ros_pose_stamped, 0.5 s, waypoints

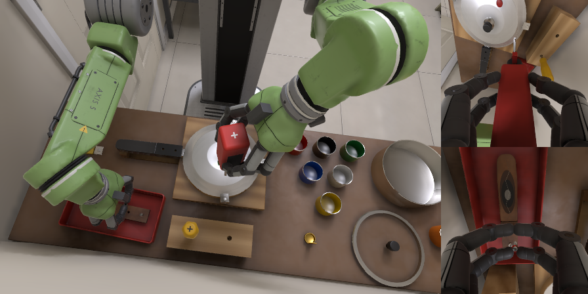R 634 -220 71, 0 0 -100, -100 7 0, 0, tips 18 -7 130, 18 6 130, -18 10 130, -18 -9 130. L 548 22 274, 17 -47 -87, 94 34 0, 35, tips 18 25 146, 18 -26 146, -18 -26 146, -18 25 146. Base. Camera 716 1 695, -38 0 -93, -12 99 4
right_pose: {position: {x: 0.6337, y: -0.2197, z: 0.0714}, orientation: {x: -0.681, y: 0.733, z: -0.001, w: 0.002}}
right_gripper: {position: 0.0000}
right_thumb: {thumb_x: 0.0185, thumb_y: -0.0069, thumb_z: 0.1297}
right_index: {index_x: 0.0184, index_y: 0.0059, index_z: 0.1296}
right_middle: {middle_x: -0.0184, middle_y: 0.0102, middle_z: 0.1304}
right_ring: {ring_x: -0.0184, ring_y: -0.0093, ring_z: 0.1305}
left_pose: {position: {x: 0.5480, y: 0.0220, z: 0.2736}, orientation: {x: 0.556, y: 0.791, z: -0.147, w: 0.210}}
left_gripper: {position: 0.0353}
left_thumb: {thumb_x: 0.0179, thumb_y: 0.0251, thumb_z: 0.1458}
left_index: {index_x: 0.0184, index_y: -0.0261, index_z: 0.1460}
left_middle: {middle_x: -0.0184, middle_y: -0.0261, middle_z: 0.1461}
left_ring: {ring_x: -0.0184, ring_y: 0.0253, ring_z: 0.1460}
base: {forward: 0.0000, left: 0.0000, turn_left: 0.000}

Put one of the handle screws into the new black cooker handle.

right_pose: {position: {x: 0.5349, y: -0.1667, z: 0.0805}, orientation: {x: -0.699, y: 0.715, z: -0.001, w: 0.002}}
right_thumb: {thumb_x: 0.0185, thumb_y: -0.0055, thumb_z: 0.1287}
right_index: {index_x: 0.0184, index_y: 0.0039, index_z: 0.1286}
right_middle: {middle_x: -0.0184, middle_y: 0.0062, middle_z: 0.1284}
right_ring: {ring_x: -0.0184, ring_y: -0.0053, ring_z: 0.1284}
left_pose: {position: {x: 0.5467, y: 0.0224, z: 0.2751}, orientation: {x: 0.556, y: 0.791, z: -0.147, w: 0.211}}
left_gripper: {position: 0.0205}
left_thumb: {thumb_x: 0.0175, thumb_y: 0.0000, thumb_z: 0.1358}
left_index: {index_x: 0.0194, index_y: 0.0109, index_z: 0.1290}
left_middle: {middle_x: -0.0174, middle_y: 0.0109, middle_z: 0.1291}
left_ring: {ring_x: -0.0174, ring_y: -0.0107, ring_z: 0.1300}
base: {forward: -0.0002, left: 0.0001, turn_left: 0.000}
